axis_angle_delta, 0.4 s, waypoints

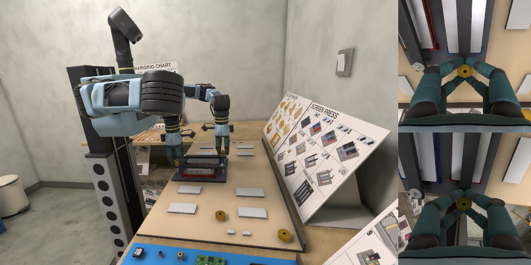R 238 -51 76, 0 0 -100, 13 -99 0, 0, tips 19 -9 130, 19 7 130, -19 7 129, -19 -9 130. L 428 45 77, 0 0 -100, 3 100 0, 1, tips 19 9 129, 19 -8 130, -19 -7 130, -19 8 130. Base. Camera 494 -720 410, -21 93 -29, 98 19 -9

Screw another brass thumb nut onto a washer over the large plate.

right position: 0.1 -0.1 0.1; rotation: -0.62 -0.78 -0.05 0.1; thumb: 0.0 0.5 -0.2; index: 0.0 -0.9 -0.4; middle: 0.0 -0.8 -0.3; ring: 0.0 1.1 -0.5
left position: 0.0 0.0 0.0; rotation: 0.63 -0.32 -0.71 0.2; gripper: 0.0; thumb: 0.0 -0.5 -0.2; index: 0.2 0.9 -0.4; middle: 0.2 1.0 -0.4; ring: 0.2 -0.9 -0.4
